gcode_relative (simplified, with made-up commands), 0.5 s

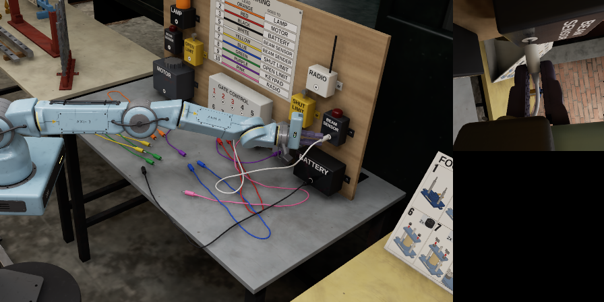R 981 -29 194, 98 -18 -1, 1 -1 100, 12. Base. Camera 623 -1336 1004, 6 84 -55, 100 -4 5

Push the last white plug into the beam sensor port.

G91 G1 X2.5 Y2.1 Z0.0 A0.2 B-0.1 C2.3 S0.3
